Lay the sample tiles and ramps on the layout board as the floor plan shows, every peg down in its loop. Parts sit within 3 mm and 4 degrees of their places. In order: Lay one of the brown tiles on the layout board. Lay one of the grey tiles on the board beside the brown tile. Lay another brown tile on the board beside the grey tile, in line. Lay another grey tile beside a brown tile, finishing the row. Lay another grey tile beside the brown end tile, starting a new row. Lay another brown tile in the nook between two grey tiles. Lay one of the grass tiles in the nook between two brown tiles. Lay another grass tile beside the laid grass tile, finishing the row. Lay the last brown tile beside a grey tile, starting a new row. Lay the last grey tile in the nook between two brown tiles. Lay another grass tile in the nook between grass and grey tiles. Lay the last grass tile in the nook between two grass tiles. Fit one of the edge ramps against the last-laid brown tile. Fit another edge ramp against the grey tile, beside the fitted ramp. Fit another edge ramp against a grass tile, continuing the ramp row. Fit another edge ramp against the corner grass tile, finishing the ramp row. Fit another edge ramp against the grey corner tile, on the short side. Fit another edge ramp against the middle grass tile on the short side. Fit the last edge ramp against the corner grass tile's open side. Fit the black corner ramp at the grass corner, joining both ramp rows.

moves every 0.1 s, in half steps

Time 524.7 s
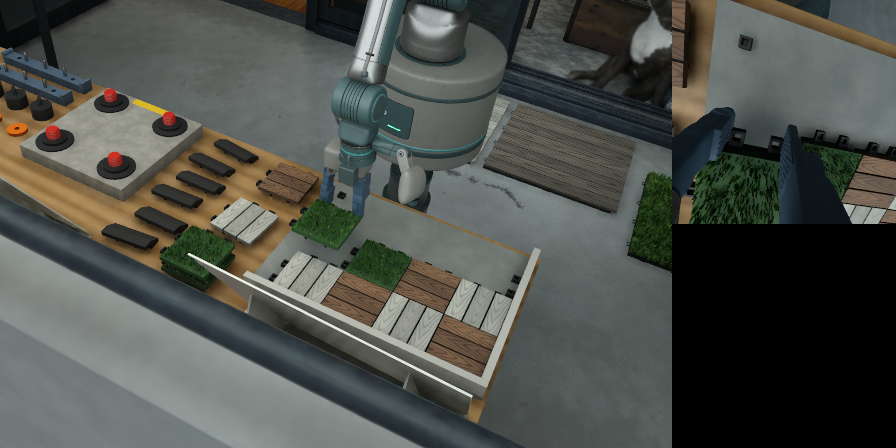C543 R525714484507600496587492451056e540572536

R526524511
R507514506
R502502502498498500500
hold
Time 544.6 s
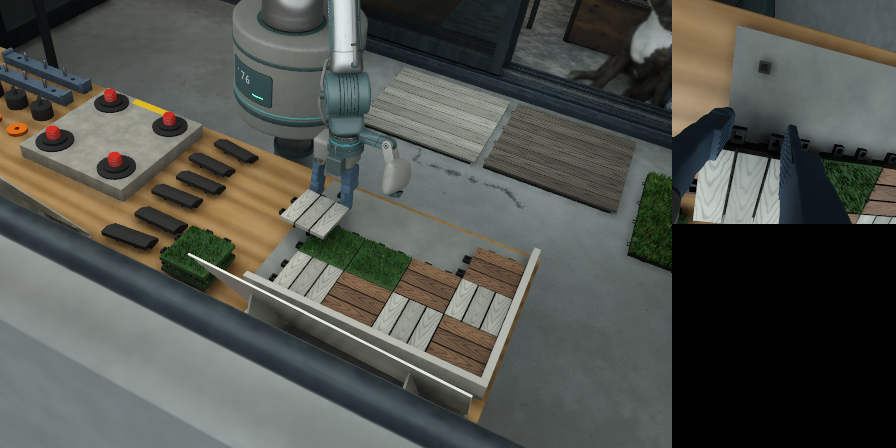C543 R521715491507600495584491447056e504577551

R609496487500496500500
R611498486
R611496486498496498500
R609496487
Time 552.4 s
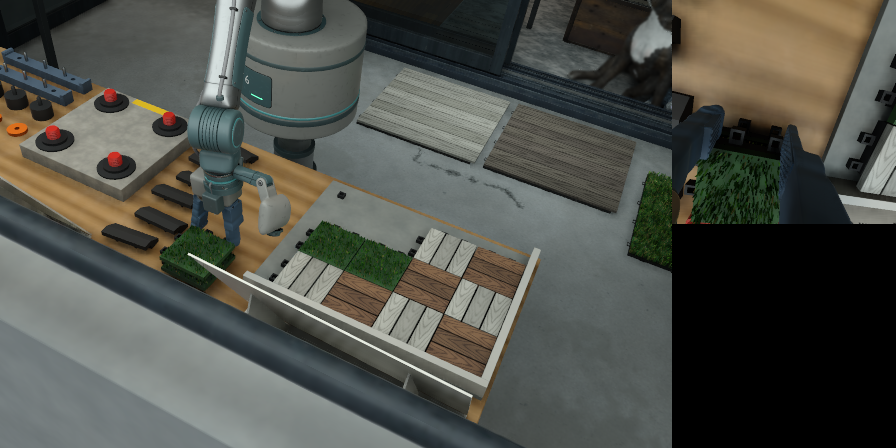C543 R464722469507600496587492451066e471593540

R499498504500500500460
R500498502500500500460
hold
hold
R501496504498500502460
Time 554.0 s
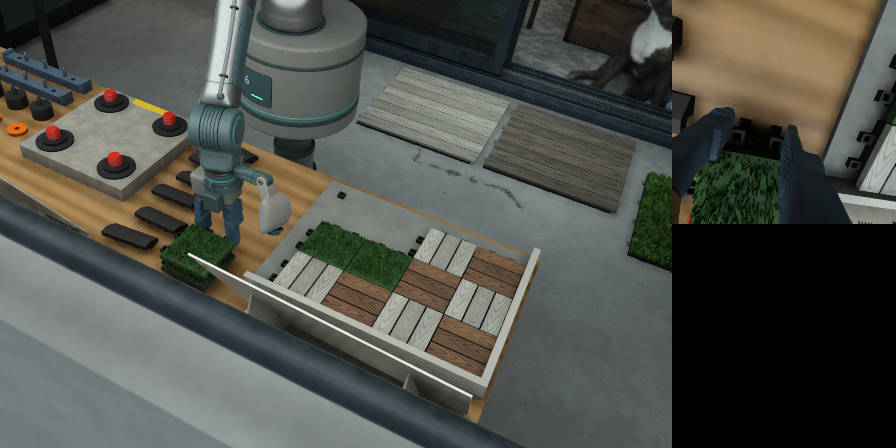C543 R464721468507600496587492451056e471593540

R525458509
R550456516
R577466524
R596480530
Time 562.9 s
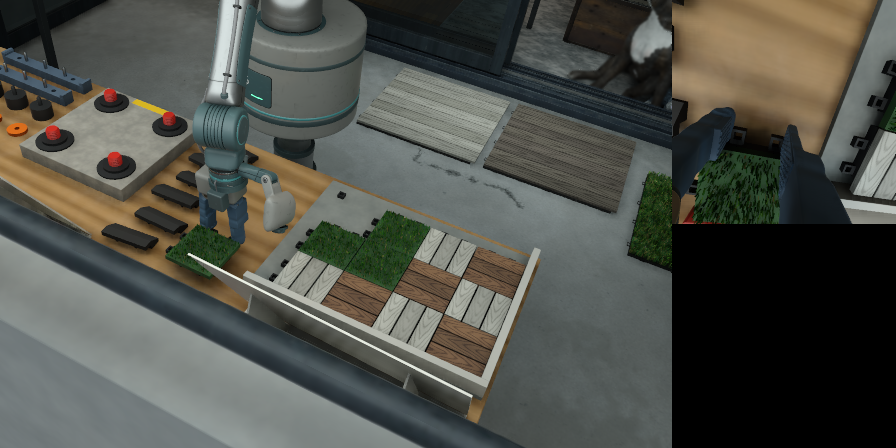C543 R468720470508600495587491451055e473590541

R583458545
R592474549
R594484550
R596490552
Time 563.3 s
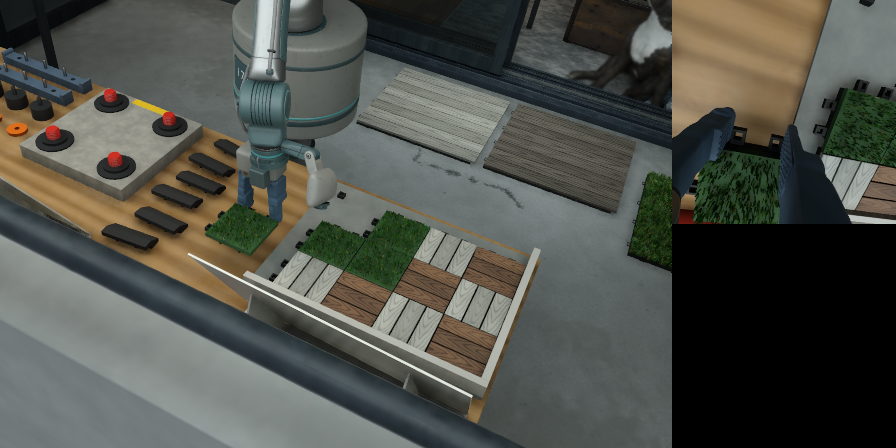C543 R484714478507600496587491451055e483580547

R596492552
R595492554
R593492553
R593492553
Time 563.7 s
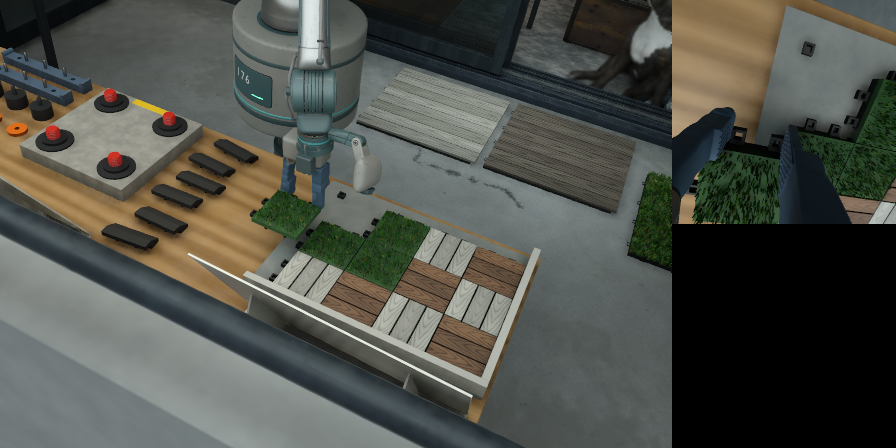C543 R506713490508600496587491451055e495575551

R596492552
R596494552
R594494550
R586500548
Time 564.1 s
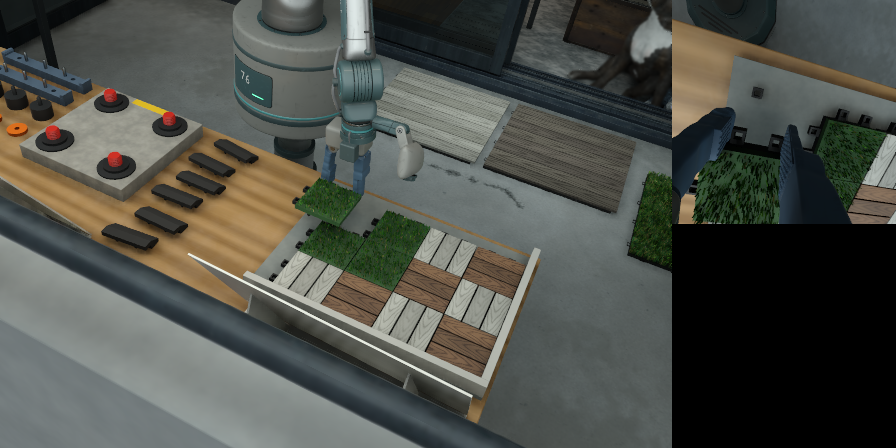C543 R527713500508600496587491451055e507572557

R575508544
R549516528
R524518515
R507512506
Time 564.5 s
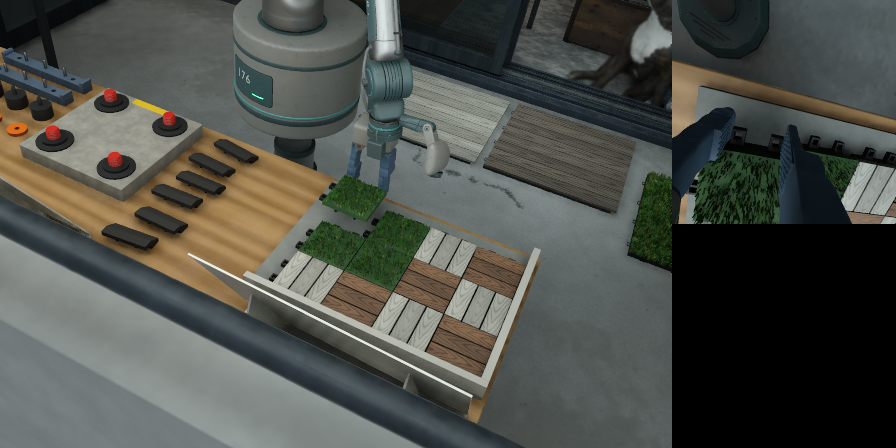C543 R538716506508600496587491451055e514573558

hold
R500496502500500500500
hold
hold
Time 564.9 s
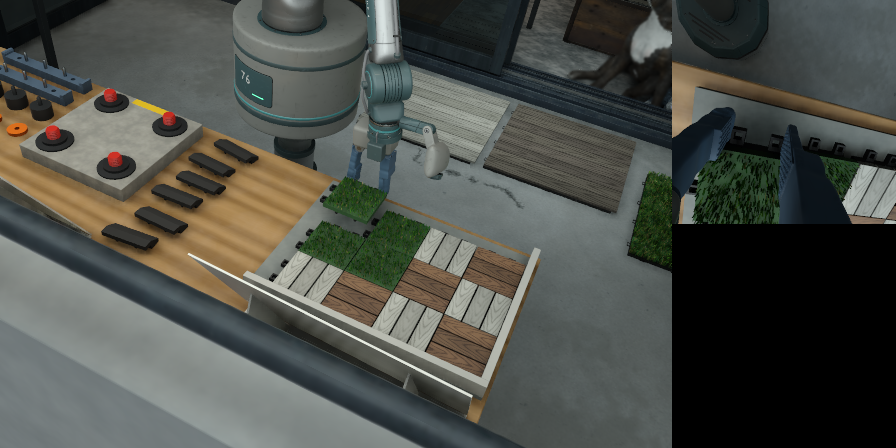C543 R538717506508600496587491451055e514574557

hold
hold
R500506498
R501516494
R502528490
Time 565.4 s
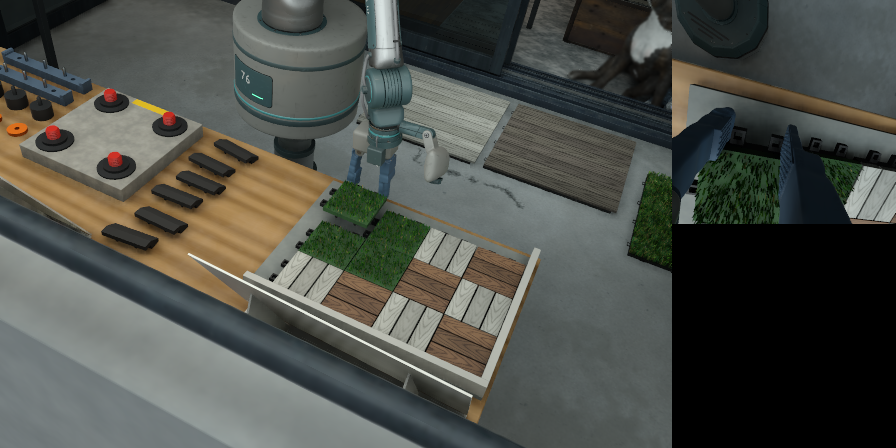C543 R538718505508600496587491451055e514575556

R502532490
R501528494
R500516500498502502500
R499510504
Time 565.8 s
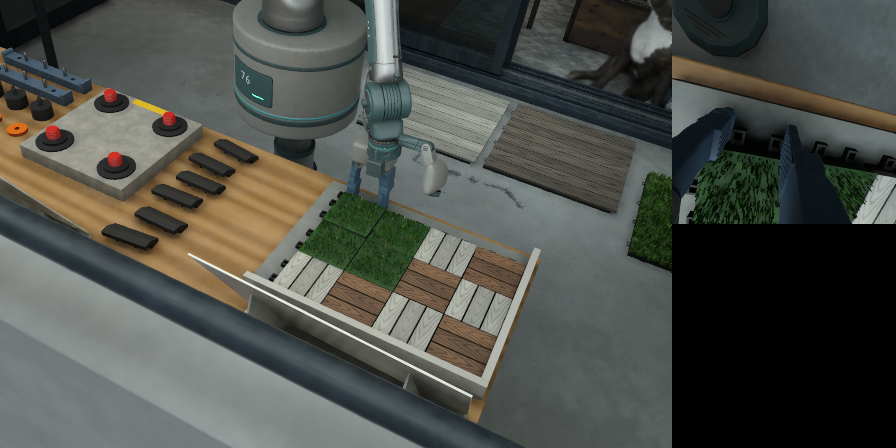C543 R539725503508600496587491451055e516580553

R499506504500500500511
hold
R500498502
hold
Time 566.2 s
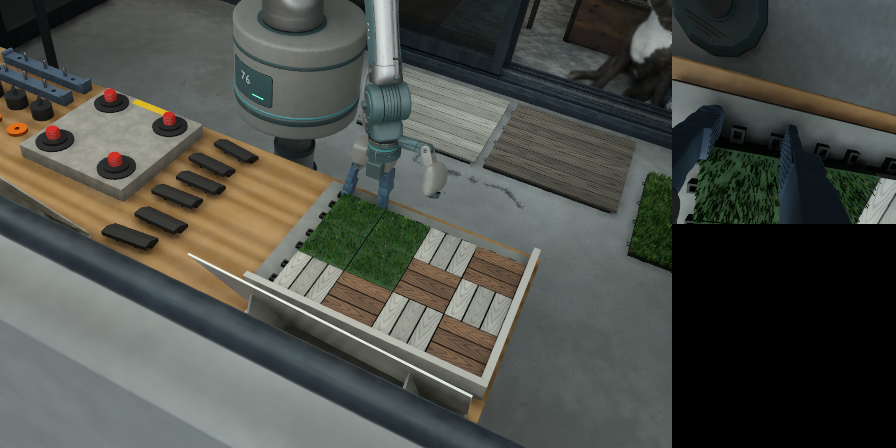C543 R539726503508600496587492451067e516581552

hold
hold
R500500502498500500489
hold
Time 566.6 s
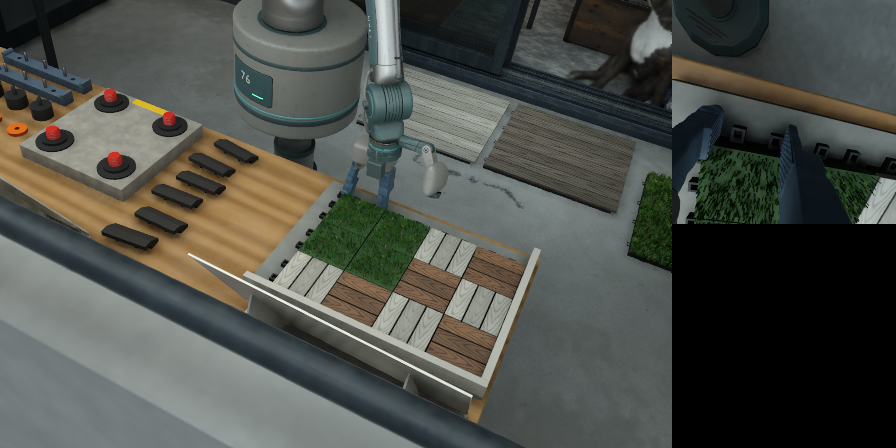C543 R538725504507600496587492451066e516581552

hold
R504502501
hold
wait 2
R504502501
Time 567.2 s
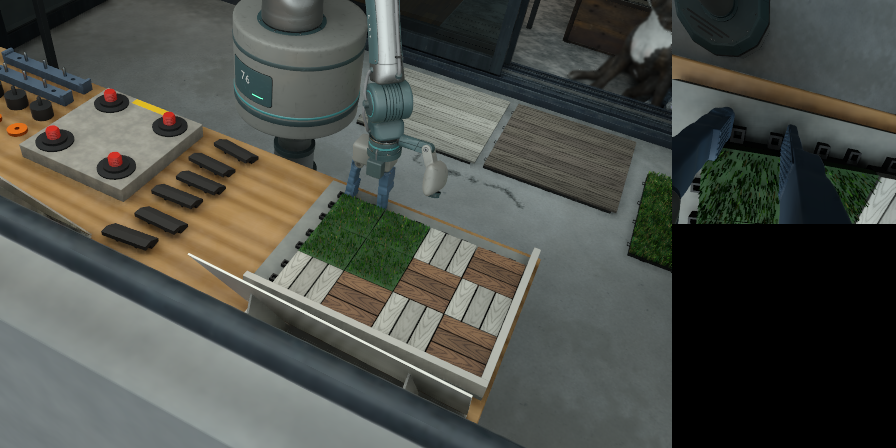C543 R538725504506600496587493451057e516581552

hold
hold
R502502500498500498510
hold
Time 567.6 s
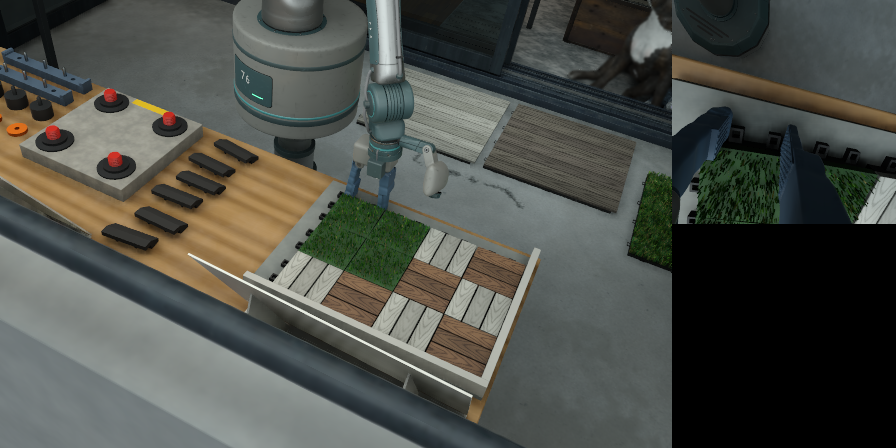C543 R539725503506600496587493451066e516581552

hold
hold
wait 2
R500500502500500498488
hold
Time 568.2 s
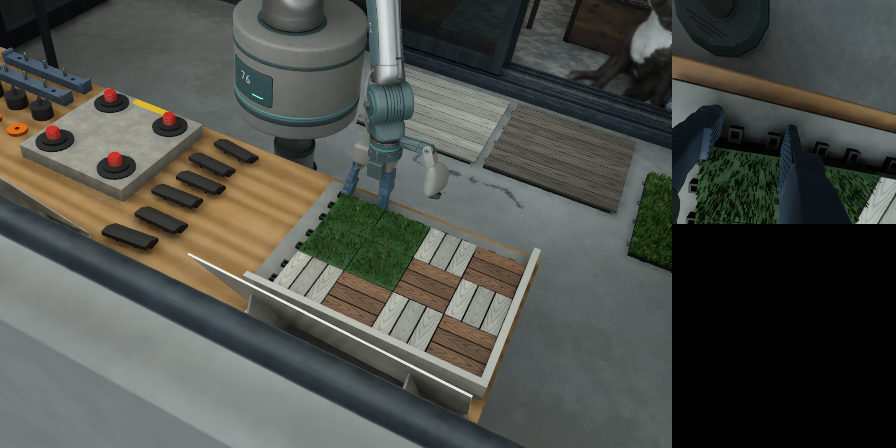C543 R538725503506600497587493450065e516581552

hold
hold
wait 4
R502498502
R502496502
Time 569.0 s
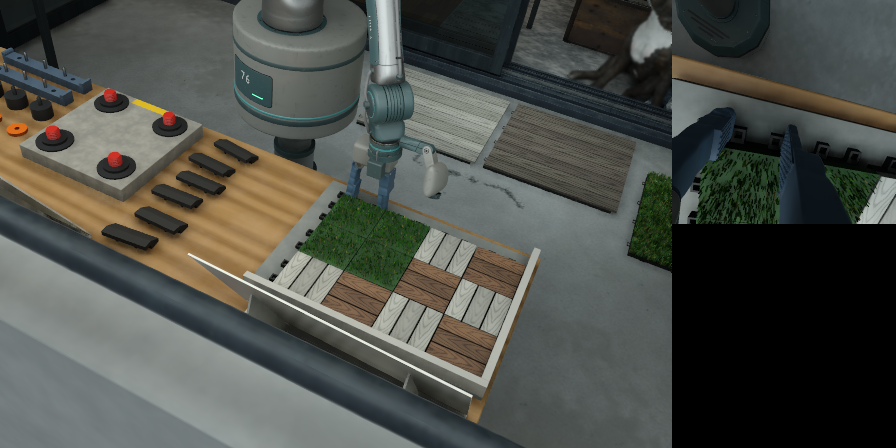C543 R538725503506600497587493450055e516581552

hold
hold
R502498502498500498500
hold
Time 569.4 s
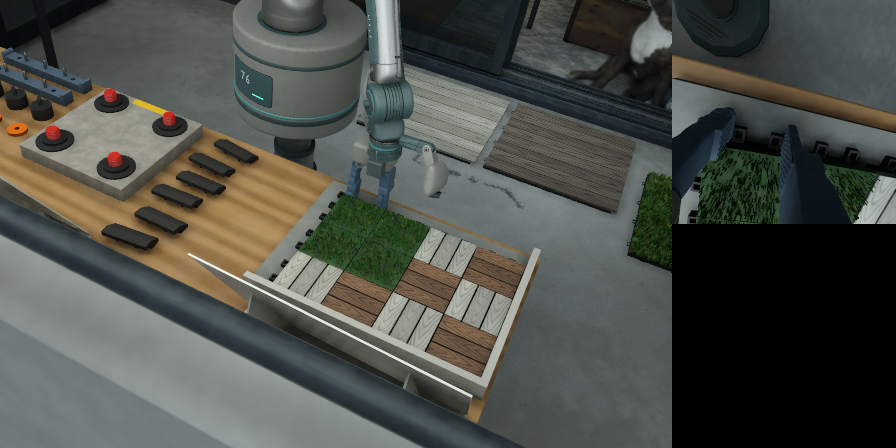C543 R538725503507600497587493451055e516581552

hold
R500498502500500500500
hold
hold
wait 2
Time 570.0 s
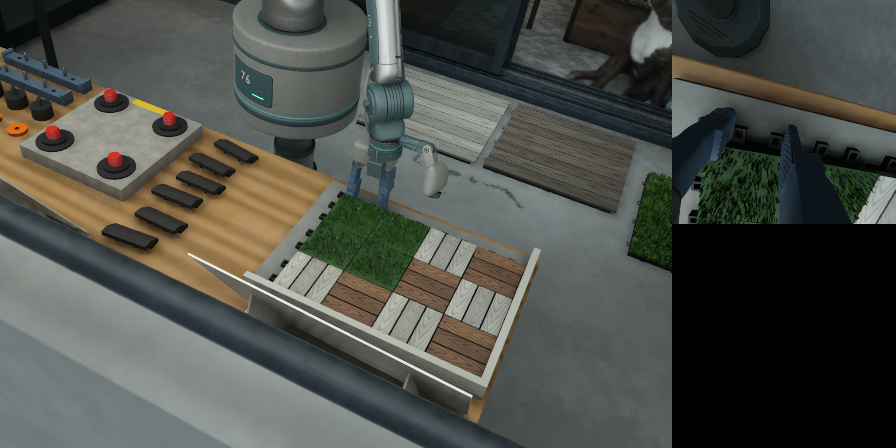C543 R538725503506600497587493451055e516581552

R503486505
R505470507
R499446504
R482434498
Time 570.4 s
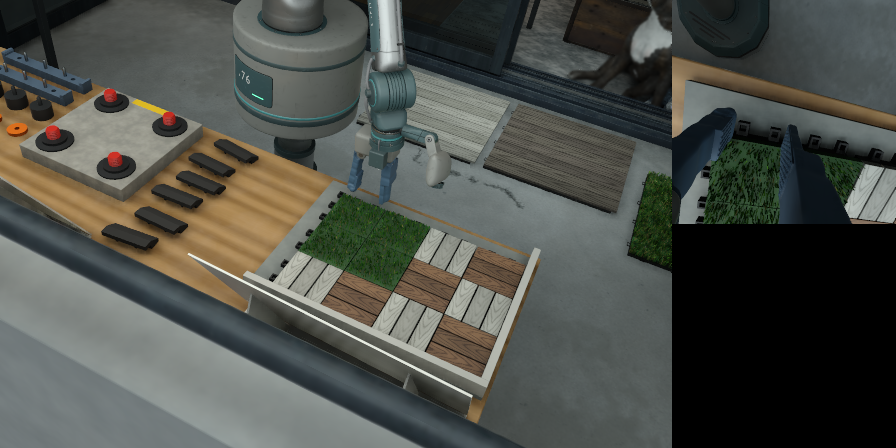C543 R538717503507600496587492451055e515577555

R448434485500494500500
R414444472500484500500
R391460464500470500500
R382472460502458502500
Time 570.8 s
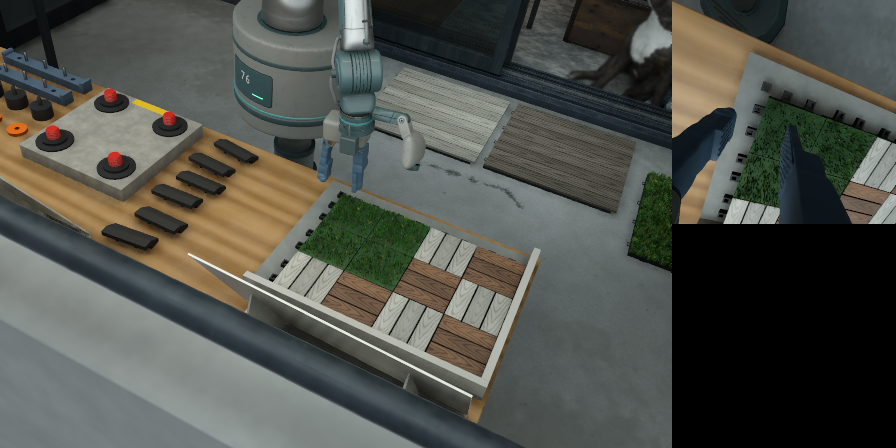C543 R520707497507600497593492465055e504570558

R380482459501450504500
R378486459499446504500
R377488461499444504500
R375488461499444504500
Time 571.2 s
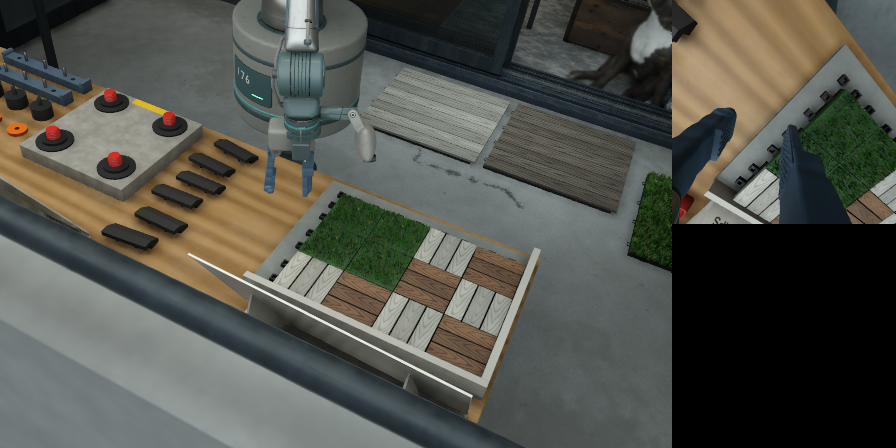C543 R494705489505600500600495504055e490571554

R375490461499446504500
R376490459499446504500
R378490459499446504500
R378490459497446504500
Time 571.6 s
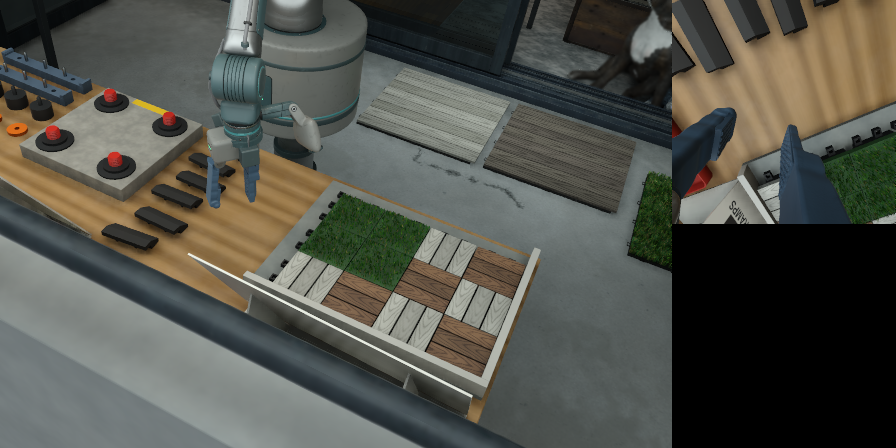C543 R467703480504600501591496542055e477576551

R376490459497446504500
R376490459497446504500
R378492459497446504500
R378498459497448504500
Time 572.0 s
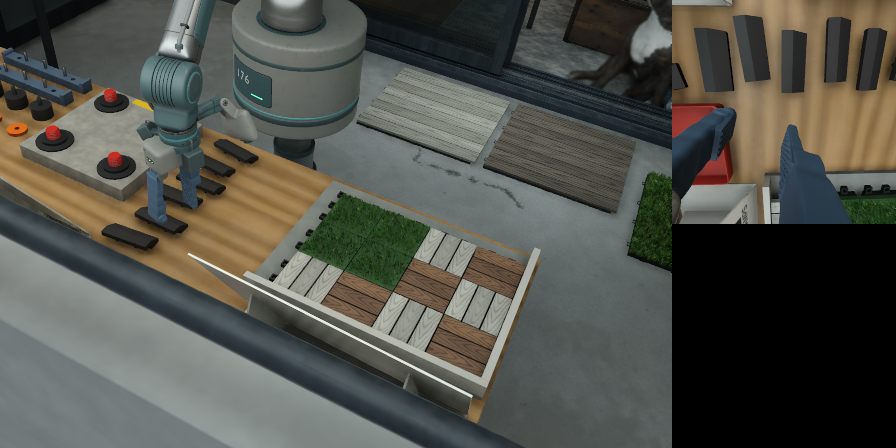C543 R441701471502600501567498574055e464584547

R380512459497454504500
R385528463498464502500
R408548471498478502500
R435562481
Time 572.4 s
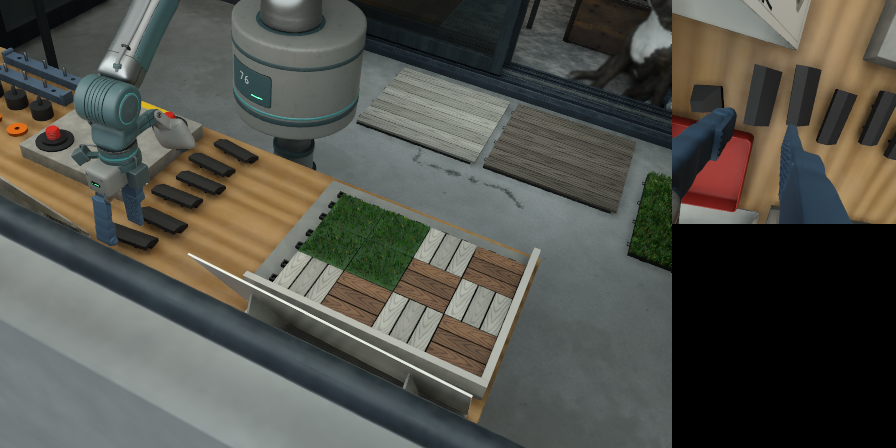C543 R419709463501600500548499587055e451599542

R469554492497498504500
R490538498
R502516500498500502500
hold
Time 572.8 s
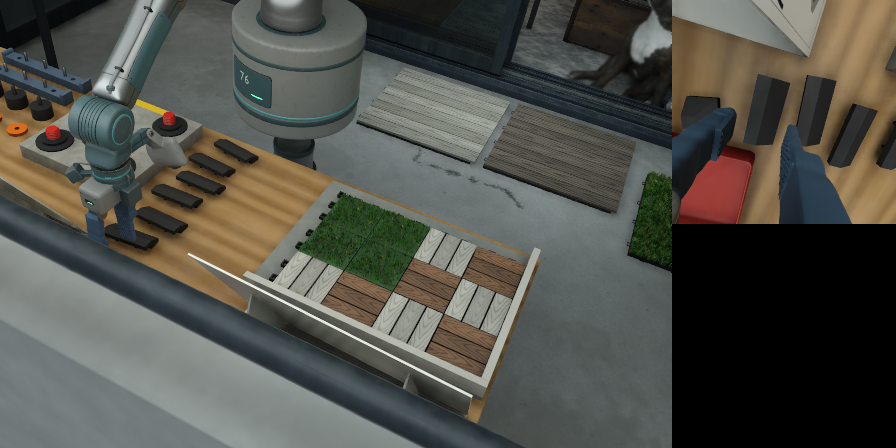C543 R416716462500600500548500588055e449607540

hold
hold
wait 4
R502512500
R500528498
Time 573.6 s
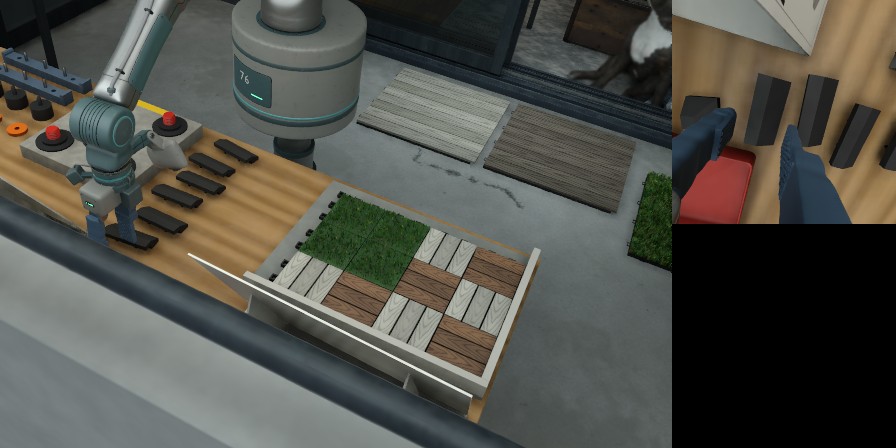C543 R416718462500600500548500588055e449608540

R501544496500498500500
R498546498
R500536500
R500518502
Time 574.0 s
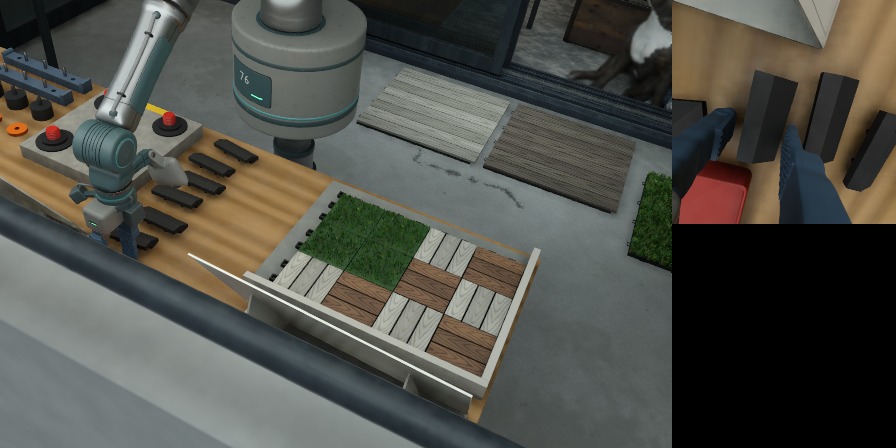C543 R416727461500600500548500588055e448616537

R500504502
R500498502500500500500
hold
R500498502500500500460
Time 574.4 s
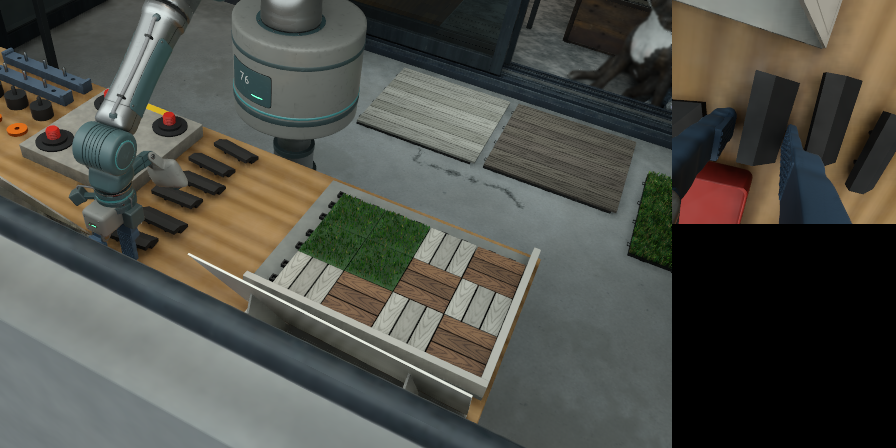C543 R416727460500600500548500588055e448617537

R501498504500500500460
R501498504500500500460
R500496502500500500490
R500496502500500500490
